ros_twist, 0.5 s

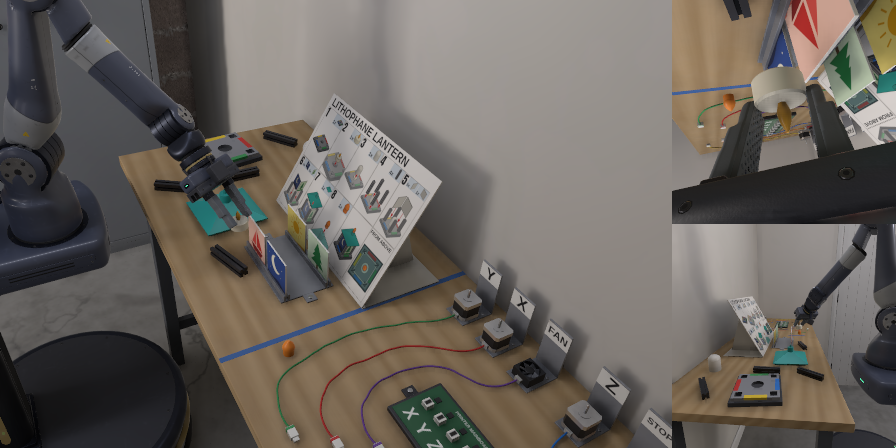R 402 -265 129, 34 -63 -70, 89 46 3, 35. Base. Camera 71 -1211 850, 41 69 -59, 88 -48 5

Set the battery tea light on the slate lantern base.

twist: {linear: {x: 0.096, y: 0.230, z: -0.001}, angular: {x: 0.00, y: 0.03, z: 0.63}}
gripper: {position: 0.027}
cmd_vel: {linear: {x: 0.000, y: 0.000}, angular: {z: 0.000}}
